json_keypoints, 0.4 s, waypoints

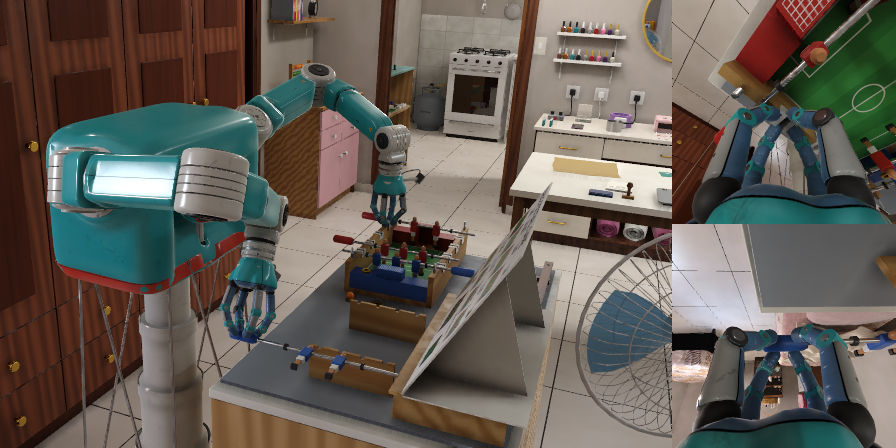R 307 -196 95, 7 -50 -86, 72 -57 39, 21, tips 0 -19 121, 20 0 123, 0 16 123, -15 0 122. L 334 489 96, 0 1 -100, 100 1 0, 15, tips 0 14 123, 15 0 123, 0 -14 123, -15 0 123. Base. Camera 852 -1131 675, -36 87 -33, 92 39 4
{"right": {"points": [298.1, -135.8, 198.4, 291.7, -184.4, 87.0, 321.6, -207.8, 103.2], "thumb": [0.0, -18.8, 120.8], "index": [19.8, 0.0, 123.4], "middle": [0.0, 15.9, 123.0], "ring": [-15.1, 0.0, 122.4]}, "left": {"points": [334.0, 487.9, 216.2, 351.5, 489.0, 96.2, 317.0, 488.6, 96.2], "thumb": [0.0, 14.2, 123.5], "index": [14.7, 0.0, 123.1], "middle": [0.0, -13.7, 123.3], "ring": [-14.9, 0.0, 122.8]}, "base": [0.0, 0.0, 0.000]}

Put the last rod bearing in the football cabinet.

{"right": {"points": [298.0, -135.6, 198.6, 297.2, -188.4, 90.1, 316.4, -203.5, 100.5], "thumb": [0.0, 4.0, 106.9], "index": [-18.1, 0.0, 94.4], "middle": [0.0, -20.0, 94.0], "ring": [17.8, 0.0, 95.5]}, "left": {"points": [334.4, 488.0, 215.9, 358.3, 489.2, 96.0, 311.3, 488.6, 95.8], "thumb": [0.0, 20.9, 123.5], "index": [21.9, 0.0, 123.0], "middle": [0.0, -21.0, 123.3], "ring": [-22.1, 0.0, 122.8]}, "base": [0.1, 0.0, 0.000]}
